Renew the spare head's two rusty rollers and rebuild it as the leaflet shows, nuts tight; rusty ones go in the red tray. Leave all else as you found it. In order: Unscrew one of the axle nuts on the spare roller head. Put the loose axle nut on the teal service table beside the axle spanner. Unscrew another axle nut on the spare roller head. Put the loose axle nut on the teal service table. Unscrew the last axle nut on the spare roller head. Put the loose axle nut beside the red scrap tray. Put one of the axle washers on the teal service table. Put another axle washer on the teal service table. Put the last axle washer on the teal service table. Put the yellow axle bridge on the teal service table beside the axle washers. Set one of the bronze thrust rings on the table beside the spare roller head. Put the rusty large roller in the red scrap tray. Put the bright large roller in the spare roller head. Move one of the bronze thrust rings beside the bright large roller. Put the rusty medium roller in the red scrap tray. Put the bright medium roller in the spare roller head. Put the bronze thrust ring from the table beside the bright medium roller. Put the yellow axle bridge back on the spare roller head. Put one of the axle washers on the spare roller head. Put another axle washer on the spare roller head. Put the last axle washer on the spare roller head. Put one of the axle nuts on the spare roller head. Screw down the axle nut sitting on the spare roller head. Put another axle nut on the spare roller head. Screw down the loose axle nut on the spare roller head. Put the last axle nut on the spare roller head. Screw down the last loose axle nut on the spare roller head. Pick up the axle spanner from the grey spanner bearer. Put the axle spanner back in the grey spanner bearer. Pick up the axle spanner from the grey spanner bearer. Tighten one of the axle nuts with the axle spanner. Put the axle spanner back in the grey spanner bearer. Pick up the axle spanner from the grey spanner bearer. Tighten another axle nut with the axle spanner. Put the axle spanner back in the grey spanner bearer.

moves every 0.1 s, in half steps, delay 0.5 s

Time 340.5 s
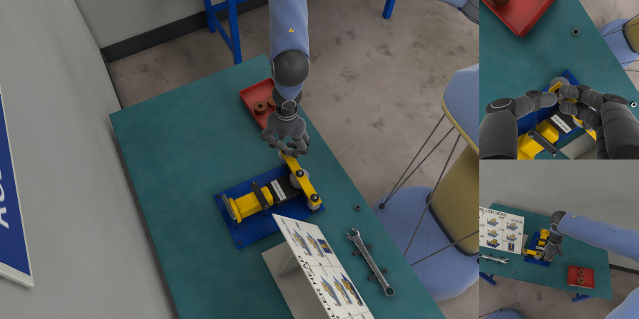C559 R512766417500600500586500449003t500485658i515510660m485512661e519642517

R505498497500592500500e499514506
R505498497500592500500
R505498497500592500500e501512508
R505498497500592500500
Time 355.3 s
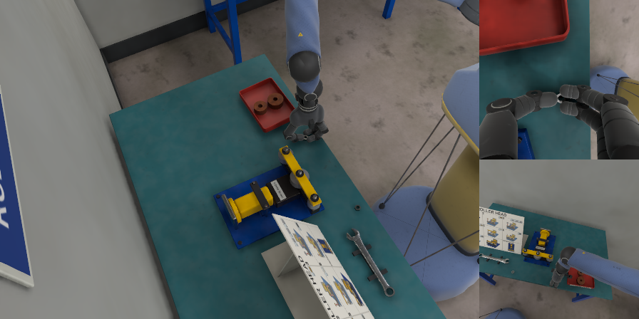C559 R531795445500600500597500524003t500486658i515510660m485512660e530662541

R502476498m500489494
R503460496i500490494
R501446492
R500426488e508460501
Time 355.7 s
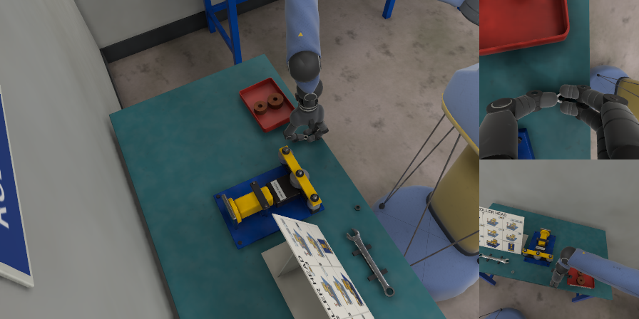C559 R531795445500600500597500524003t500486658i515510660m485512660e530662541

R499410482502496500500e505448495
R497406473502480500500e502448490
R494410462502460498500e495450483
R494430454502436498500e486456465
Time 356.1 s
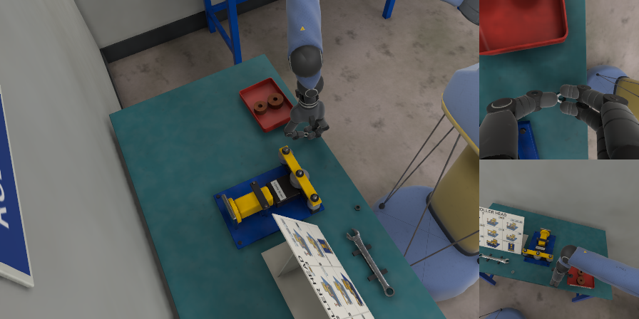C559 R531787444500600500597500524003t500486658i515510660m485512660e531658543

R492452452502418500500e483466460
R491470450500410500500e481476458
R492480452500408500500e481482458
R494488454500410500500e481488458
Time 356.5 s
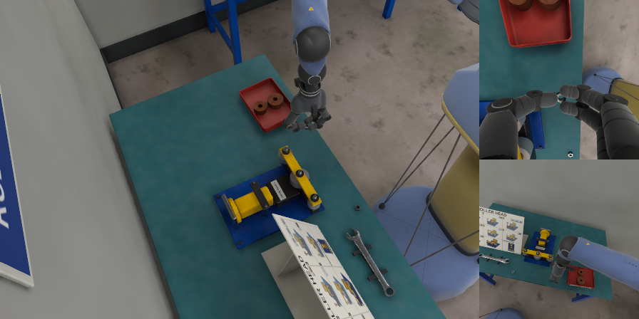C559 R530767439500600500592500539003t500486658i515510660m485512661e531646539

R496494455500410500500e482488462
R496496455500410500500e482490462
R494496454500410500500e482494462
R496498455498410500500e486494465
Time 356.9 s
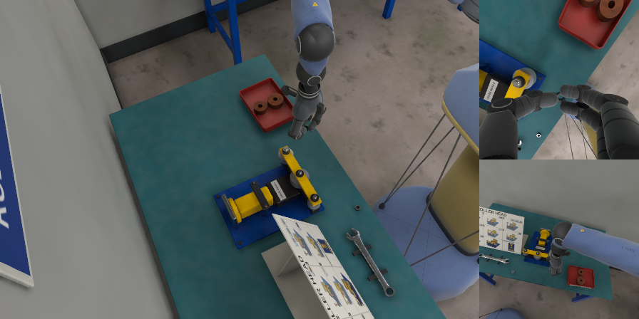C559 R527760428500600500549500587003t500486658i515510660m485512661e526639529

R496498455498410502500e487494461
R495496457500410502500t500511495m500488493e486492463
R493498456500410500500e487492459
R492500452500412500500e486496455
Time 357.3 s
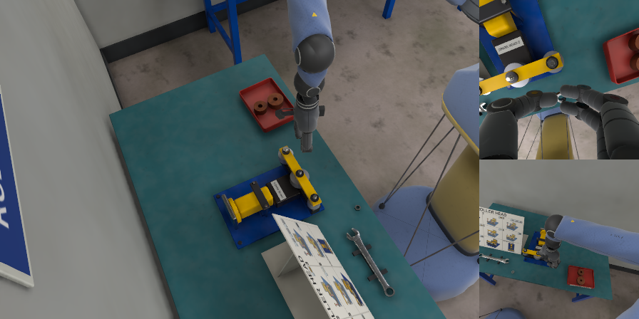C559 R526759418500600501481500598003t500486658i515510660m485512661e521636518

R493502448500420500500e486494455
R494508452498448500500
R497510461498480502500
R498506477500496502500
